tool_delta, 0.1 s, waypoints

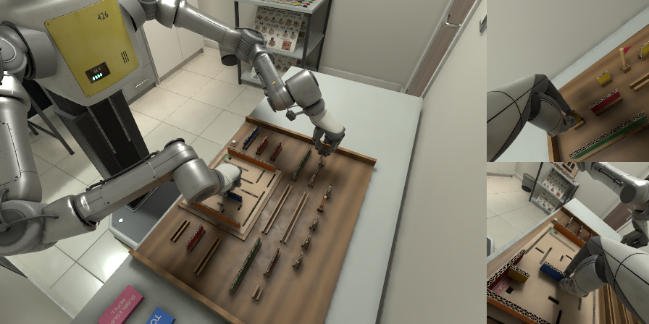R -71 645 444, 2 100 5, 50 -5 87, 0, tips 17 41 135, 17 60 136, 7 49 68, -11 47 60. L 241 623 576, 0 100 0, -87 0 50, 0, tips 17 -42 134, 18 -59 135, 7 -49 68, -11 -47 60. Base. Camera 698, -2 76 65, 100 3 0

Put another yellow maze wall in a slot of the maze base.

R500500498t499498499i500503500m500500500r500500500 L542545472500500500500t501489496i502512495m500500500r500501500 B500500500
